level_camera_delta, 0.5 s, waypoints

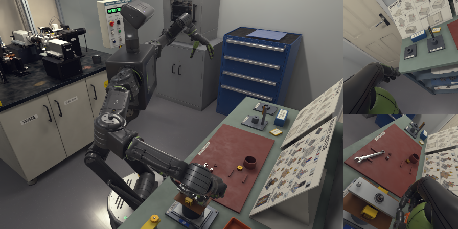R 104 662 524, -1 100 -1, 59 1 80, 0, tips 17 35 106, 19 56 108, 6 43 68, -10 40 61, -21 40 55. L 167 469 1376, 0 100 0, -99 0 15, 96, tips 15 12 123, 21 -106 124, 4 -106 125, -13 -107 122, -28 -104 102. Base. Camera 775, -1 53 85, 100 1 0

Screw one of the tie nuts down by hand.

R497501497500606499500t501505497i501494496m500501495r500501496l500501496 L498499500500500500500t500500500 B500500500
